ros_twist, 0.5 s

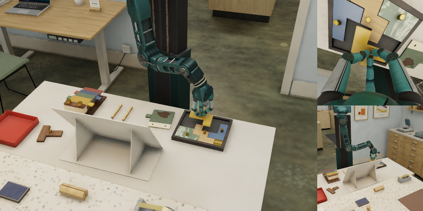R 91 383 925, 0 1 -100, 23 -97 -1, 6, tips 0 -9 152, 11 6 153, -11 6 152. Base. Camera 1158 1113 1995, -57 -54 -62, -66 75 -4

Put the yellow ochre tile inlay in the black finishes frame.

twist: {linear: {x: -0.005, y: -0.003, z: -0.046}, angular: {x: 0.00, y: 0.01, z: 0.00}}
gripper: {position: 0.025}
thumb: {thumb_x: 0.000, thumb_y: 0.000, thumb_z: 0.000}
index: {index_x: 0.000, index_y: 0.000, index_z: 0.000}
middle: {middle_x: 0.000, middle_y: 0.000, middle_z: 0.000}
cmd_vel: {linear: {x: 0.000, y: 0.000}, angular: {z: 0.000}}
